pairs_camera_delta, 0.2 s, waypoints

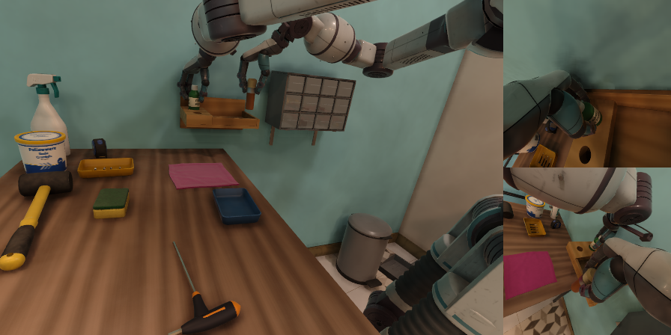R 0 -281 917, -12 93 35, -90 -25 35, 21, tips 22 35 153, 30 80 155, 6 74 155. L -230 -288 1050, -12 93 36, 85 28 -44, 45, tips 21 -25 153, 30 -90 155, 5 -90 155. Base. Camera 356, 11 -93 -35

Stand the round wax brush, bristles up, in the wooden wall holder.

R: position x=+0 y=+0 z=+0 grip=-15 thumb thumb_x=+2 thumb_y=+22 thumb_z=-6 index index_x=+0 index_y=-17 index_z=-6 middle middle_x=+1 middle_y=-6 middle_z=-3 | L: position x=+2 y=-15 z=-7 grip=-1 thumb thumb_x=+0 thumb_y=+0 thumb_z=+0 index index_x=+0 index_y=+0 index_z=+0 middle middle_x=+0 middle_y=+0 middle_z=+0 | base forward=+0 left=+0 turn_left=+0.0
